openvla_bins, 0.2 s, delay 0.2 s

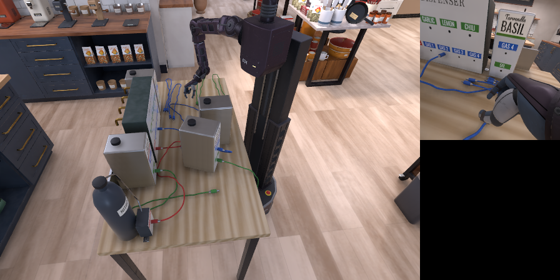R -138 -287 1518, -2 97 24, -100 -2 -2, 16, tips 13 19 104, 13 57 105, 5 37 61, -8 34 55, -18 33 50. Base. Camera 1830, 0 -70 -71

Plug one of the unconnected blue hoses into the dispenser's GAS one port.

128 128 128 128 128 128 48 128 127 128 128 131 128 128 128 129 128 128 128 128 128 128 128 128 128
